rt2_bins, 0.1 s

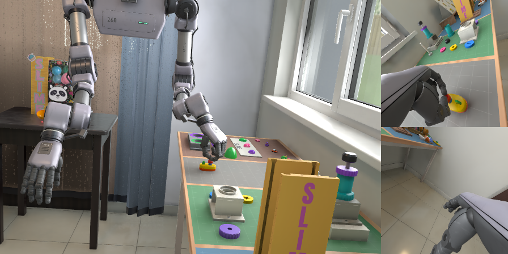R 611 -132 8, 0 0 -100, 100 0 0, 96, tips 15 -12 123, 26 105 124, 5 106 125, -16 106 122, -40 102 103. L 316 356 36, 1 0 -100, -70 -71 -1, 0, tips 16 -39 106, 22 -55 108, 5 -43 74, -11 -40 66, -27 -38 60. Base. Camera 1600 171 450, -97 7 -22, 5 99 10

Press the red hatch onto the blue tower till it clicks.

0 128 128 128 128 128 128 0 128 128 128 128 128 128 128 128 128 128 128 128 128 128 128 128 128 127 128 128 128 255 129 126 127 128 130 127 128 128 128 128 128 128 128 128 127 128 128 128
